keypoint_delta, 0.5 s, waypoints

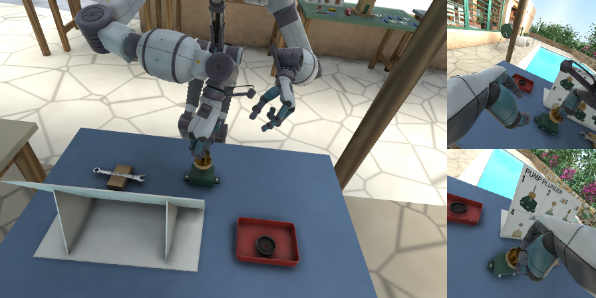R -1 581 577, 1 100 0, -49 1 -87, 0, tips 23 44 133, 27 72 136, 9 56 79. L 176 520 682, -65 64 -40, -52 1 85, 26, tips 22 -26 153, 22 -90 155, 9 -54 92. Camera 716, 7 69 72, 99 -10 0

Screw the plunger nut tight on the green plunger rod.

R504498501491500507498500491t500494500i499506500m500499503 L500500500497500504502500496t500500500i500500500m500500499
